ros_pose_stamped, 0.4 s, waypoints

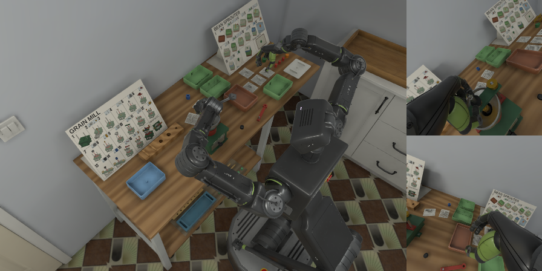R 439 -318 317, 4 26 -97, 98 -18 0, 33, tips 15 23 125, 24 71 125, 6 71 125, -10 41 66, -21 39 60. L 503 1 198, -3 -12 -99, -94 35 -2, 11, tips 17 -29 106, 18 -64 108, 7 -45 63, -10 -43 56, -22 -42 51. Base. Camera -87 681 1287, 40 -43 -81, -75 -66 -1
right_pose: {position: {x: 0.4392, y: -0.3181, z: 0.3172}, orientation: {x: -0.761, y: -0.635, z: -0.099, w: 0.086}}
right_gripper: {position: 0.0327}
right_thumb: {thumb_x: 0.0148, thumb_y: 0.0230, thumb_z: 0.1246}
right_index: {index_x: 0.0238, index_y: 0.0706, index_z: 0.1253}
right_middle: {middle_x: 0.0063, middle_y: 0.0709, middle_z: 0.1251}
right_ring: {ring_x: -0.0098, ring_y: 0.0406, ring_z: 0.0659}
right_little: {little_x: -0.0210, little_y: 0.0387, little_z: 0.0597}
left_pose: {position: {x: 0.5030, y: 0.0007, z: 0.1982}, orientation: {x: 0.569, y: -0.820, z: 0.043, w: 0.046}}
left_gripper: {position: 0.0107}
left_thumb: {thumb_x: 0.0172, thumb_y: -0.0288, thumb_z: 0.1065}
left_index: {index_x: 0.0175, index_y: -0.0638, index_z: 0.1082}
left_middle: {middle_x: 0.0067, middle_y: -0.0452, middle_z: 0.0630}
left_ring: {ring_x: -0.0101, ring_y: -0.0426, ring_z: 0.0561}
left_little: {little_x: -0.0216, little_y: -0.0416, little_z: 0.0511}
base: {forward: 0.0000, left: 0.0000, turn_left: 0.000}

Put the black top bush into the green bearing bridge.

right_pose: {position: {x: 0.4392, y: -0.3181, z: 0.3171}, orientation: {x: -0.761, y: -0.635, z: -0.100, w: 0.087}}
right_gripper: {position: 0.0326}
right_thumb: {thumb_x: 0.0153, thumb_y: 0.0236, thumb_z: 0.1245}
right_index: {index_x: 0.0238, index_y: 0.0704, index_z: 0.1256}
right_middle: {middle_x: 0.0063, middle_y: 0.0710, middle_z: 0.1251}
right_ring: {ring_x: -0.0099, ring_y: 0.0407, ring_z: 0.0652}
right_little: {little_x: -0.0207, little_y: 0.0387, little_z: 0.0597}
left_pose: {position: {x: 0.5039, y: 0.0015, z: 0.1969}, orientation: {x: 0.569, y: -0.820, z: 0.043, w: 0.046}}
left_gripper: {position: 0.0000}
left_thumb: {thumb_x: 0.0168, thumb_y: -0.0346, thumb_z: 0.1026}
left_index: {index_x: 0.0188, index_y: -0.0547, index_z: 0.1040}
left_ring: {ring_x: -0.0103, ring_y: -0.0429, ring_z: 0.0557}
left_little: {little_x: -0.0212, little_y: -0.0416, little_z: 0.0511}
base: {forward: 0.0000, left: 0.0001, turn_left: 0.000}
